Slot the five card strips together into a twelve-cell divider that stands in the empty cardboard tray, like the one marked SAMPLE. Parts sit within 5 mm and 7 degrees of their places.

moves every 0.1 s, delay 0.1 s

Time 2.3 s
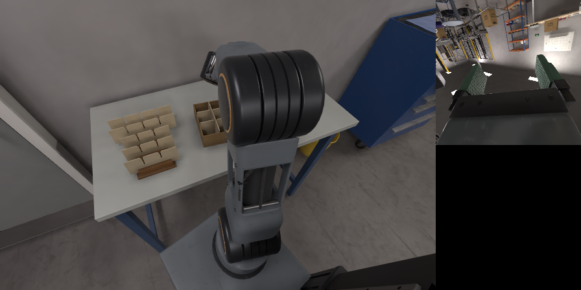C553 R545593361593531481521499598094e514540295

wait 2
R500501500e500496502
Re499491505
Re499487507
Re498485508
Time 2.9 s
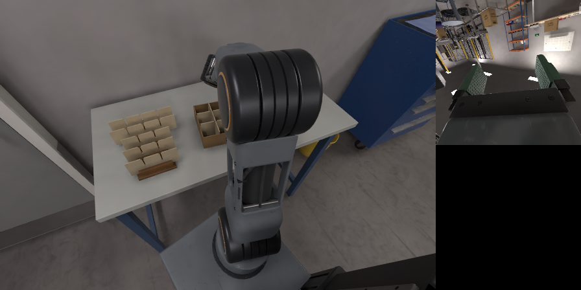C553 R545597361593531481520499598094e513541297

Re498484509
Re498483510
Re498484510
Re498485510
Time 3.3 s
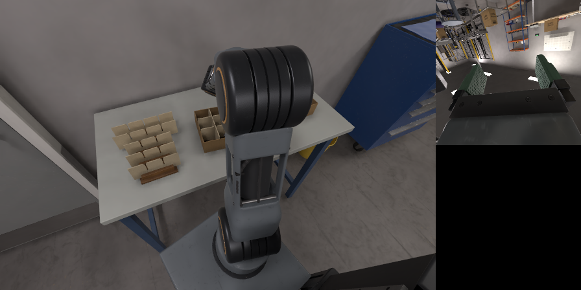C553 R545604361593531481520499598094e513542300

R500499500e498487508
Re499490506
hold
hold
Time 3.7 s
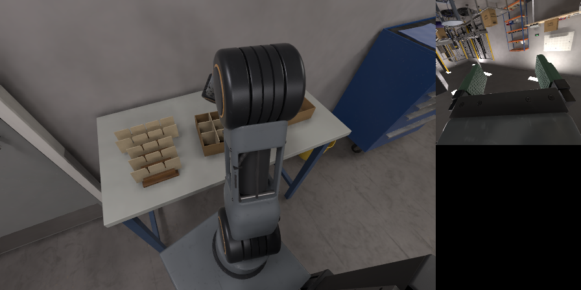C553 R545610361593531481520499598094e512543303

hold
hold
hold
B500500498
B500500490
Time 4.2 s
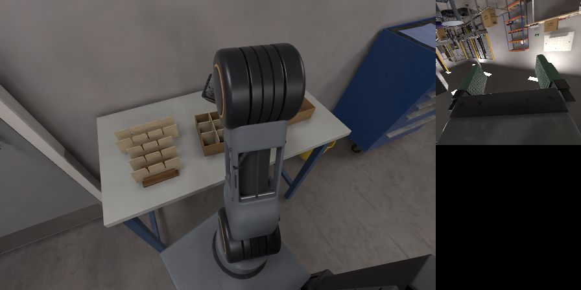C553 R545609361593531481520499598094e512543303

B500500475
B500500459
R501500500 B500500445
B500500436
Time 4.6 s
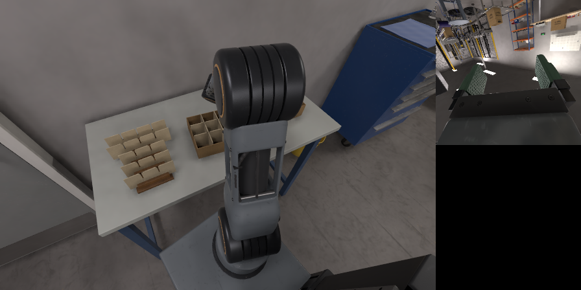C553 R545609361593531481520499598094e511543303

B500500429
B500500426
B500500426
B500500430
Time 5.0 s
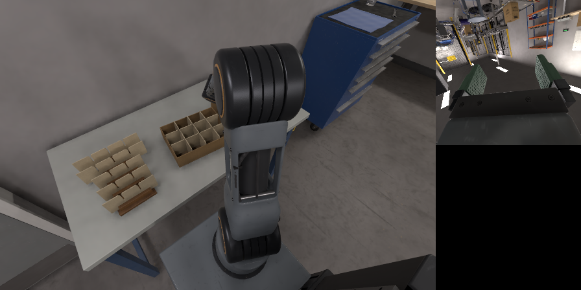C553 R545609361593531481520499598094e511542303

B500500438
B500500448
B500500461
B500500477
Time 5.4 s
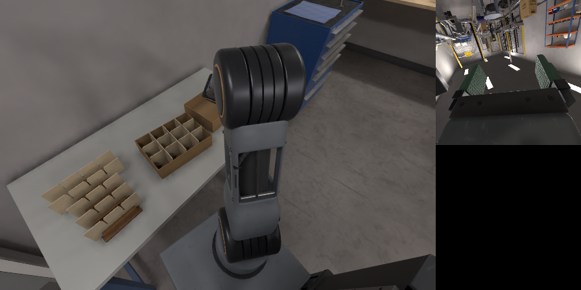C553 R545609361593531481520499598094e511542303

B502500494
R499500500 B509500514
B521501534
R497500502 B530501549
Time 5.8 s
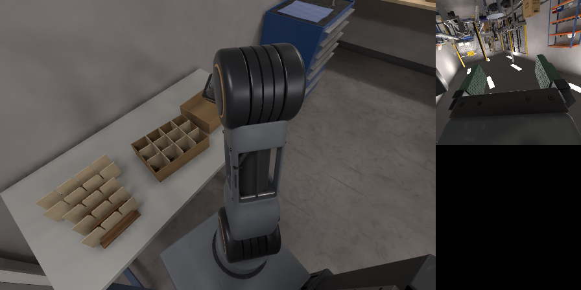C552 R544609361593531481520499598094e511543304

B532501550
B525501539
B513500521
hold
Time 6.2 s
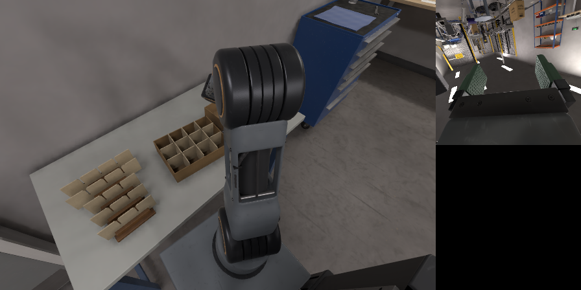C553 R544609361593531481520499598094e512543303

R503500499
hold
hold
hold
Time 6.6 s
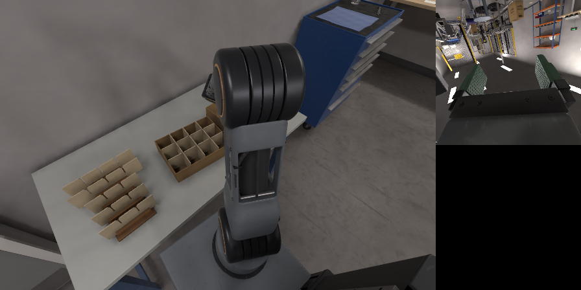C553 R545609361593531481520499598094e512543303

hold
hold
R490502503502498504460
R478504507505496508460
R463506512508493513460
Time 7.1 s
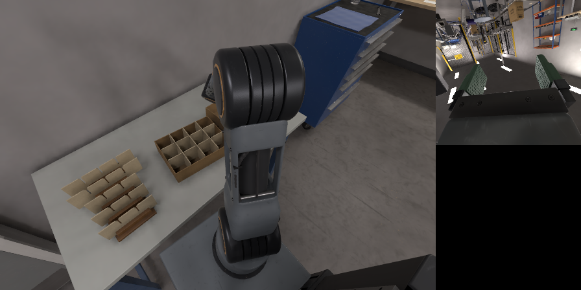C553 R542610362592535483519498598094e511542302

R452509515510490517460
R444511516510488520460
R442511516509487521460
R440511517509486522463
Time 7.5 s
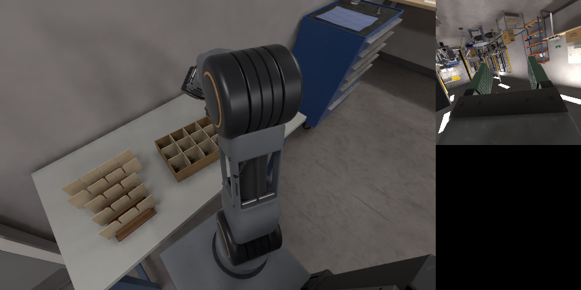C553 R524613367584554499508490599063e509542299

R440510516508486523500
R439511513506485523500
R438511511504484523500
R437512508502483522500
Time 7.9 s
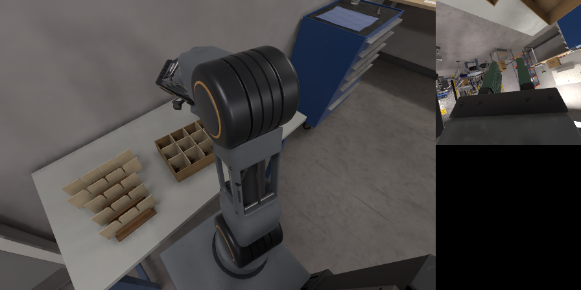C553 R496618373557579523491478597026e507541296

R437513506501483522500
R435514503499483522500
R435514499497482521500
R434515495494481520500
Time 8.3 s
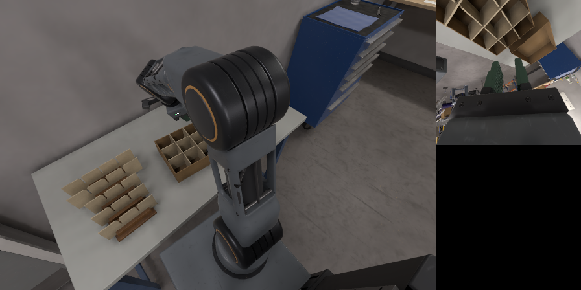C553 R469624374524592532475474593026e503542297

R434516491493481519500
R434517487491482518500
R436518483488483516500
R438519479486483514500
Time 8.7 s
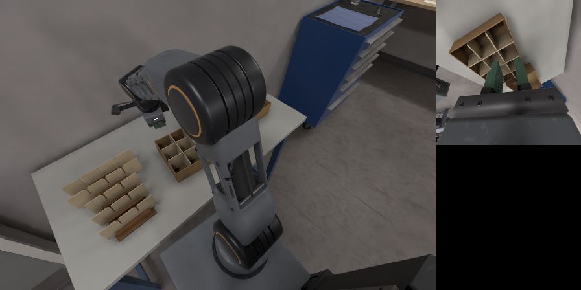C553 R445630370495597525460476588026e498544301

R440520474485483512500
R443521469484484509500
R447522467483486506500
R453525468484488504500
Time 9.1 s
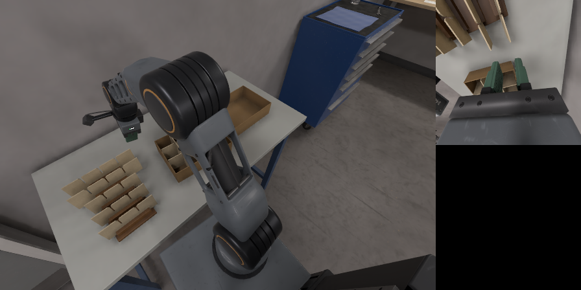C553 R420638359477597500444486581026e487550307

R461526471486490503500
R474524480491493502500
R485520489495496501500
R494514495
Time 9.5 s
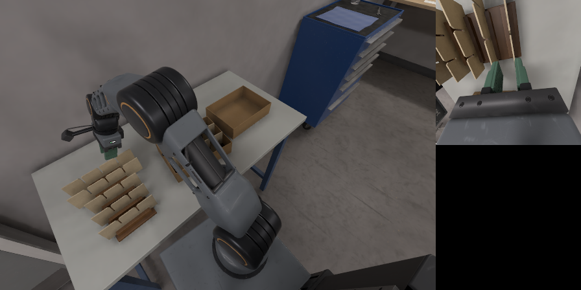C553 R403649347475594478432499574026e474560313

R498508498
R500504499
R500502500
hold
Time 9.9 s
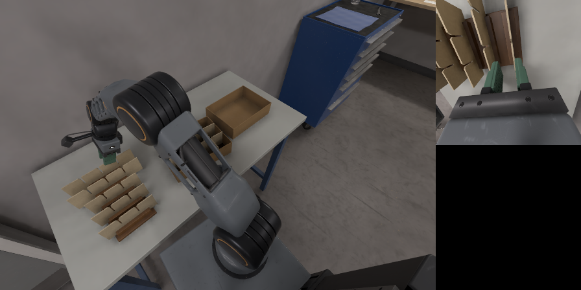C553 R402652346475594477432500573026e473561313

hold
hold
R495507502
R490515503499500499500
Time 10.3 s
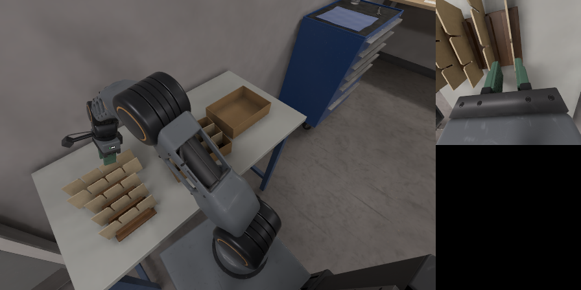C553 R402653346475594477432500573026e473561313

R488523500
R490525497499500499474
R493520496500500500500
R496512497
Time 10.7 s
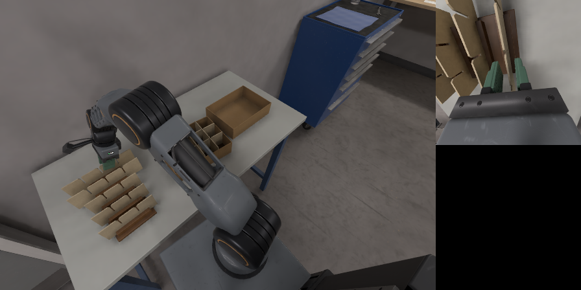C553 R397663345476594476432502573026e467568316

R499506498
hold
hold
hold
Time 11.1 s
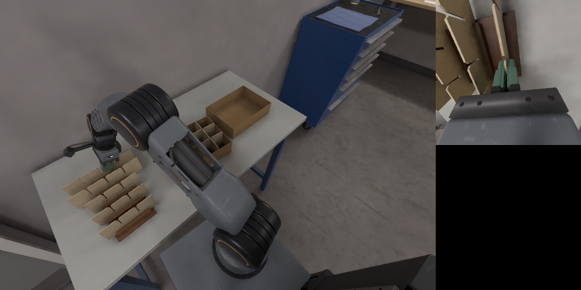C553 R397664345476594476432501573003e467569316

R500488500
R501476502
R507464507
R514459513
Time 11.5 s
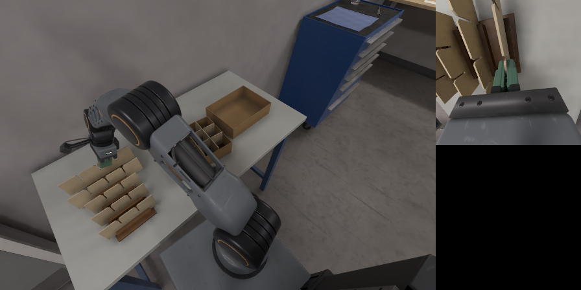C553 R397658345476594476432501573002e468567315

R519460517500501500500
R521464518500503500500
R523475519501510500500
R525485520501519500500
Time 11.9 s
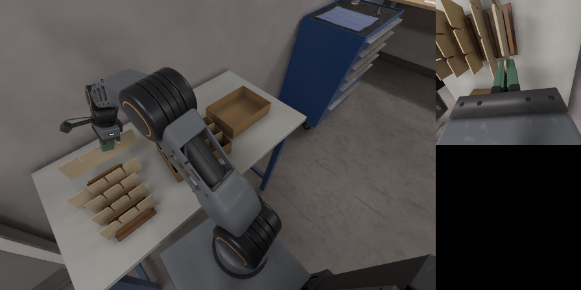C553 R405642353475594477435501576002e476559314

R528492522502526501500
R530495523503529501500
R532496524503530500500
R533497524503531499500
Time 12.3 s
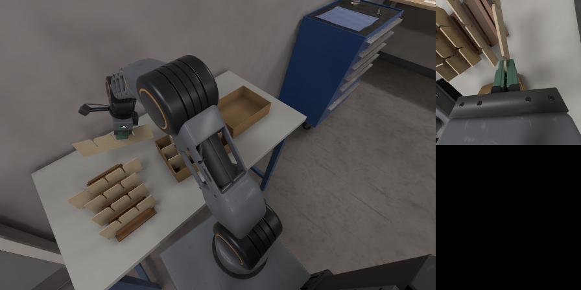C553 R417638362468594491467497594002e485553312

R533497524503531499500
R533497524502531499500
R533498524502531499500
R534499524501531499500
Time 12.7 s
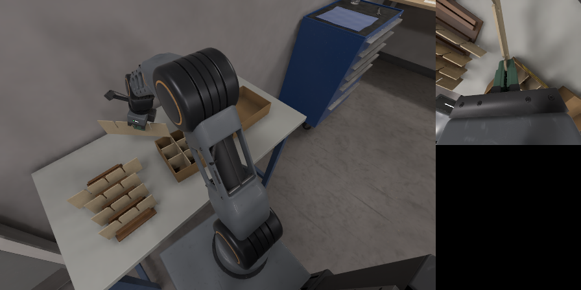C553 R431637373469595509512494599002e492549310

R534499523501531499500
R534499523501531499500
R534499523501531500500
R535499523500531500500
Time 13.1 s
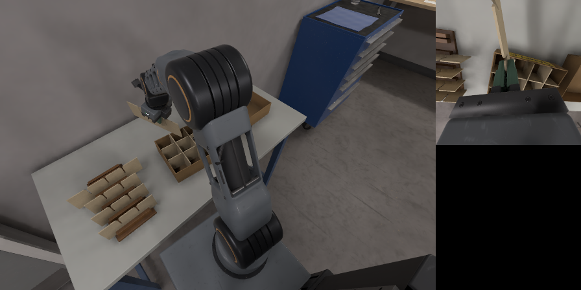C553 R445637383478595523554492584002e497547309

R535500523500531500500
R535501523500532500500
R535501523500532500500
R535502522500531501500
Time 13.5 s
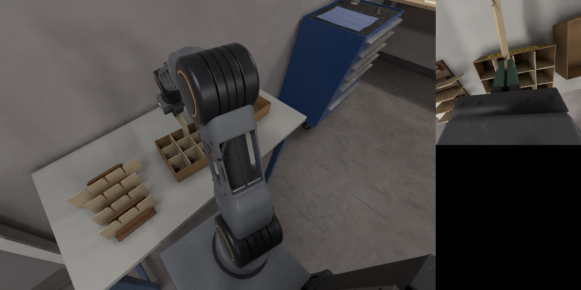C553 R460637393490595531586492551002e500547311

R535503522500531501500
R535502522500531501500
R535503522500531502500
R535504522501531502500
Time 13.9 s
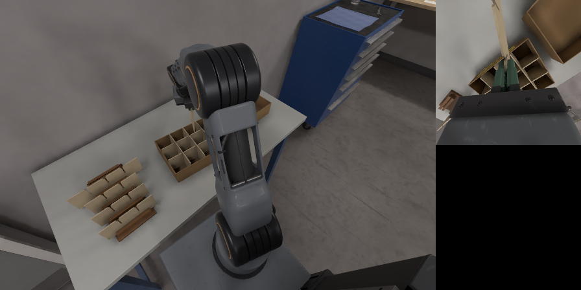C553 R474638402503595532600494508002e501549316

R535504522501531502500
R534503521502530502500
R532504519502528502500
R528504517502525502500
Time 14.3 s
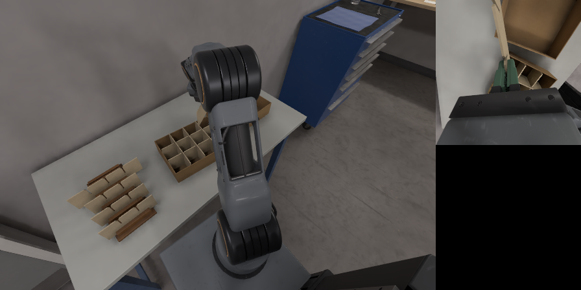C553 R489639412514594530593497464002e503553323

R521502513501519501500
R514501509501513501500
R508501505501508500500
R504501503501504500500
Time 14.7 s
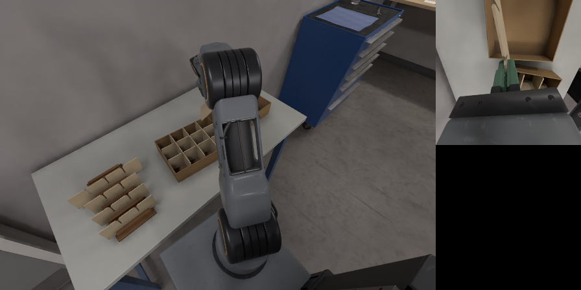C553 R497641417520594527581500442002e505556328

R502500501
hold
hold
hold
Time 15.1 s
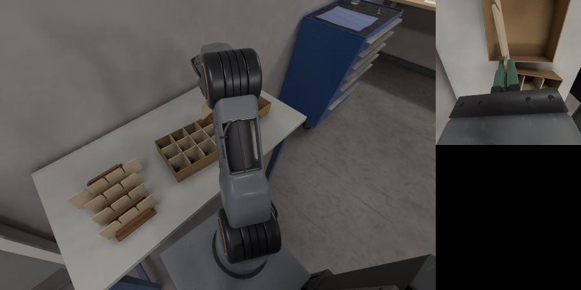C553 R498641417521594528580500440002e505556328

hold
R507502507
R516504516
R527507526499501500500
R533509532
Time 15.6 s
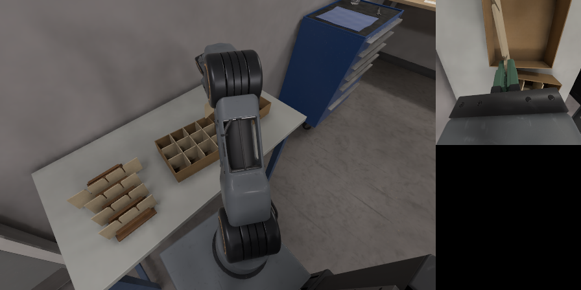C553 R502642422521594527580500440002e506558331

R531513530500500499500
R524516523
R513518513
R505520505
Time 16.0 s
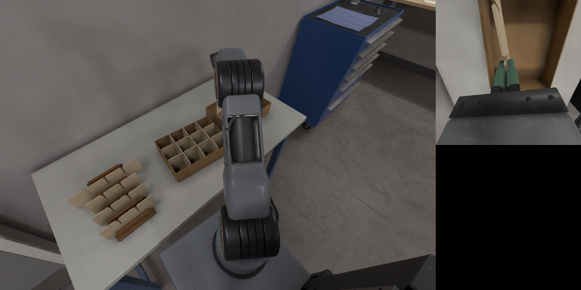C553 R513648433521594526580499440002e510567340

R501524501500501500500
R500527500500502500500
R500526500500504500500
R500521499500506500500
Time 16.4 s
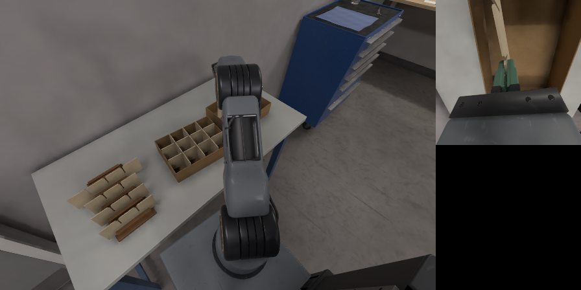C553 R514658433522594526579499438002e511572344

R500515499500507500500
R500510499501506500500
R500506499500505500500
R500505499500504500500
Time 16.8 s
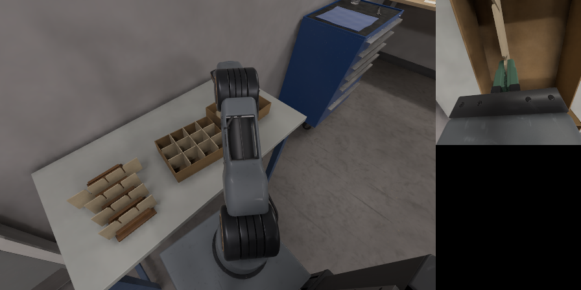C553 R514664433524594524572499431002e510576347

R500504500500504500500
R500505500500504500500
R500504500
R500504500500501500500
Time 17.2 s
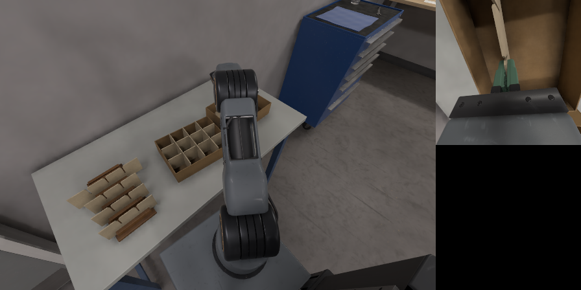C553 R514666433526594523568499427002e510578347

hold
R500502500
hold
hold
R500500500
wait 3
R500500500500500500510
R500500500500500500506
hold
hold
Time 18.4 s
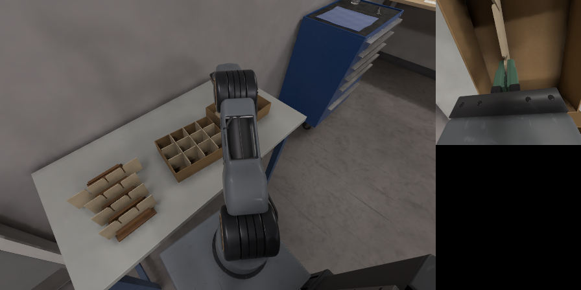C553 R514666433526594522568499427002e510578347

hold
hold
hold
hold
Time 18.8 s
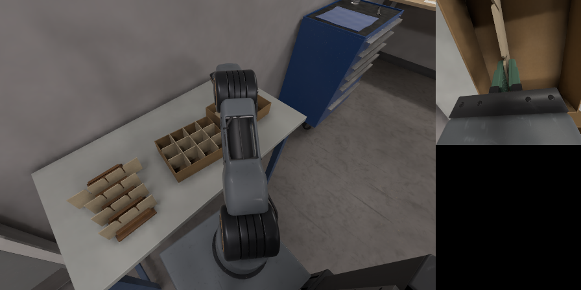C553 R514666433526594523568499427007e510578347

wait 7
R500500500500500500510
hold
hold
hold
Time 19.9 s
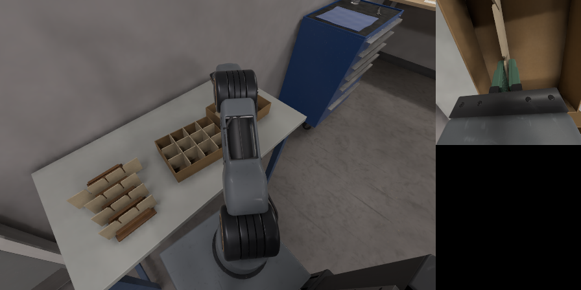C553 R514666433526594523568499427014e510578347

hold
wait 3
R500489500500500500509
R500478500
R499469499
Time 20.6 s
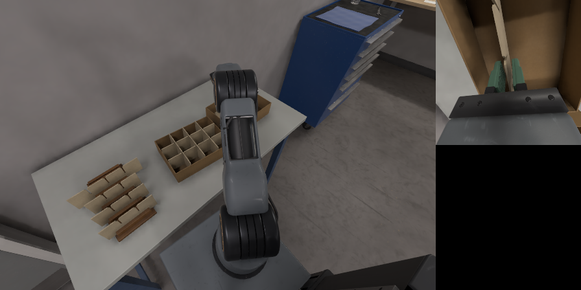C553 R514665433526594522568499427017e510577347

R497468497500497499500
R489473491499491499500
R481482484498484499500
R472488477498477499500
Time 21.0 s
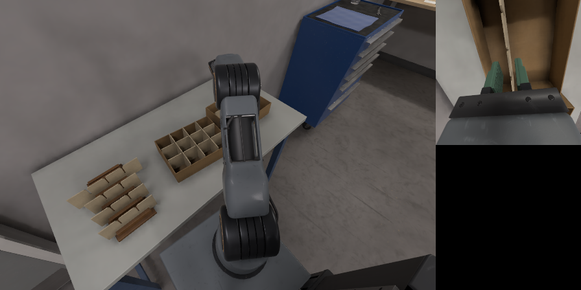C553 R512653431525594524572498431026e509570342

R466492472498472498500
R463493469498469498500
R462494469498469498500
R463495470498469498500
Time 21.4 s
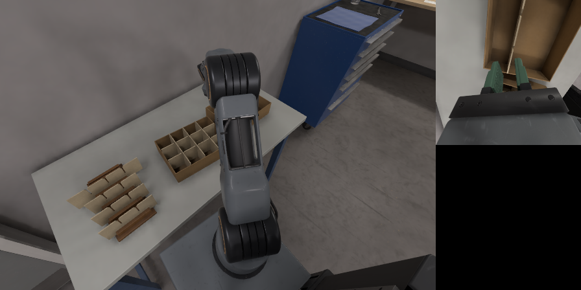C553 R499648420517594529593495463026e506560332

R463495469498469498500
R462496469499469498500
R462496469499469498500
R462496469499469499500
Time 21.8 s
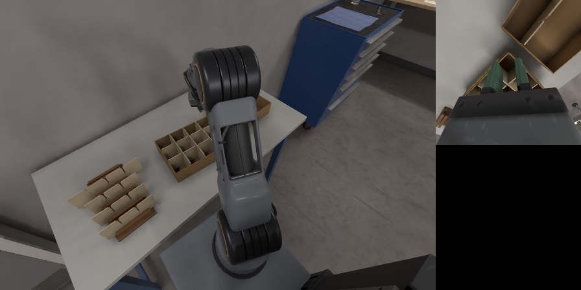C553 R481646405504594533599491514026e502551320

R463496469499469500500
R462497468500469500500
R462498469500469500500
R462498469499469500500
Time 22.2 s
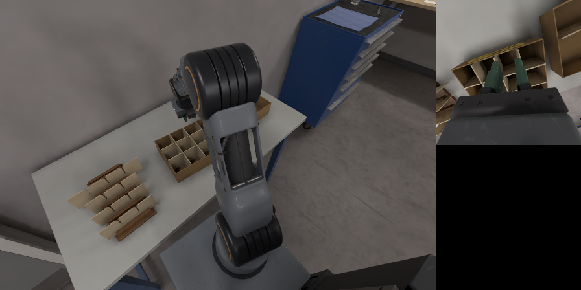C553 R468645393492595532585490551026e501548314

R462498469499468500500
R463498468499468501500
R462499467499469501500
R463499468499469501500
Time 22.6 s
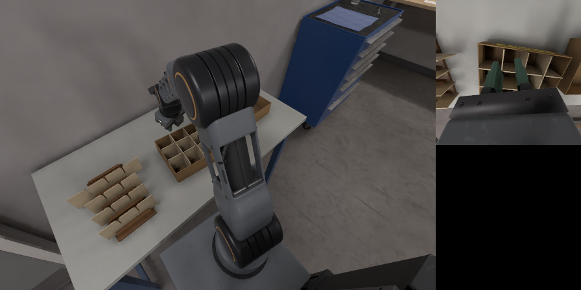C553 R450644378477595523549491587026e499546308

R463500468498469501500
R463500467497468501500
R463500467497469501500
R464500468497469501500
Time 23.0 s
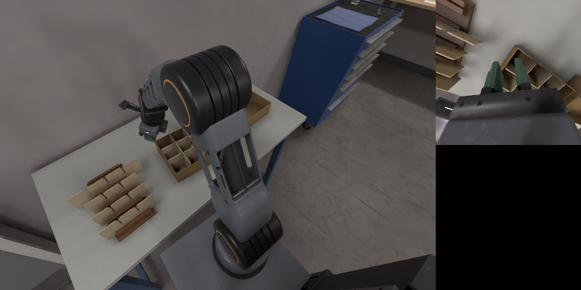C553 R437644365470595510511493599026e496546306

R464501468497469500500
R464502468497468500500
R465503467496469500500
R468506469496471500500
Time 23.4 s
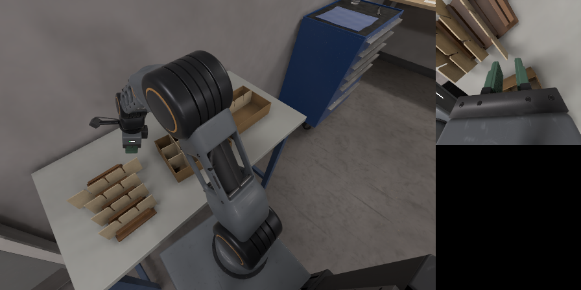C553 R422644351470595492466497594026e489549306

R471510473497475499500
R478514480498482499500
R487515487499490500500
R494513494499496501500
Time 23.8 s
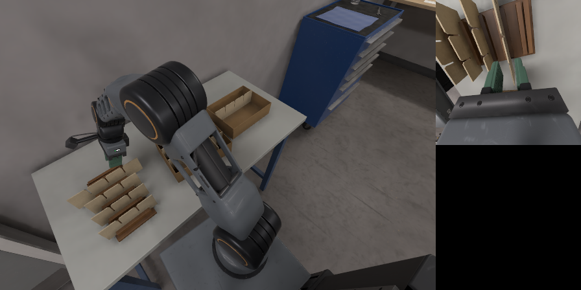C553 R411648340476595478435501576026e480554308

R498509498
R499504500500500500500
hold
hold
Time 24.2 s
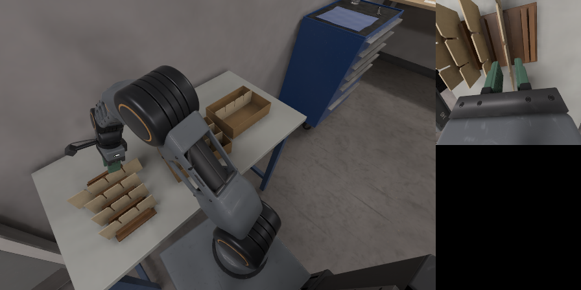C553 R409652338477594477432501573026e477556309

hold
hold
R499508498
R497517496500499500500
R495524494
